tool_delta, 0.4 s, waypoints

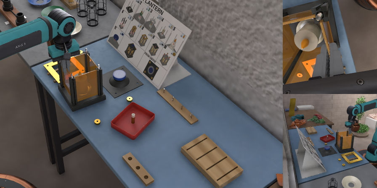R -253 1114 1256, 0 100 0, -86 0 -51, 3. Base. Camera 2105, 3 70 71, 100 -4 0

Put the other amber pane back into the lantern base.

R500500506500500501497 B500499500
